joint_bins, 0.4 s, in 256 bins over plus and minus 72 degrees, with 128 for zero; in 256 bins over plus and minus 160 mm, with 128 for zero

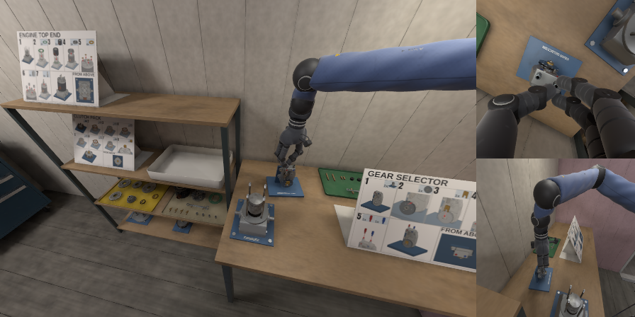R joints 114 25 -107 106 -78 19 44, 727 -42 1001, 0 1 -100, -59 81 1, 0, tips 0 -11 176, 15 10 178, -15 5 176. Torso joints 623. Base. Camera 140 20 1451, 76 21 -62, 27 -96 0

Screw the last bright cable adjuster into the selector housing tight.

129 128 126 128 129 129 198 0 128 128 128 128 127 127 128 128 128 129 128 128 128
